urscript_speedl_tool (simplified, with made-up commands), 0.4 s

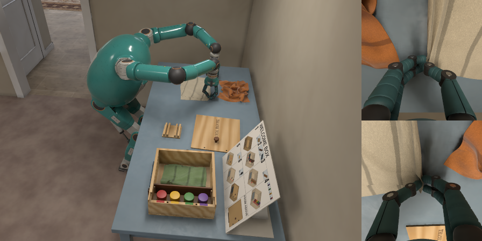R 229 1067 1560, 1 100 -1, 99 -1 -14, 0, tips 0 -8 144, 12 8 145, -12 8 145. L 261 1070 1780, 0 100 0, -99 0 14, 0, tips 0 1 143, 12 1 144, -12 -1 144. Base. Camera 1090, 2 63 77, 100 -4 0

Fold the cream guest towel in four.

right: speedl(in_tool([0.000, 0.009, -0.018, 0.01, 0.02, 0.00]), a=5)
right: rq_move(213)
right: set_thumb([0.000, -0.062, 0.022])
right: set_index([0.000, 0.053, 0.014])
right: set_middle([0.000, 0.051, 0.015])
left: speedl(in_tool([0.000, -0.010, -0.019, 0.00, 0.00, 0.00]), a=5)
left: rq_move(225)
left: set_thumb([0.000, 0.074, 0.020])
left: set_index([0.000, -0.062, 0.013])
left: set_middle([0.000, -0.060, 0.015])
set_base([0.000, 0.000, 0.000])
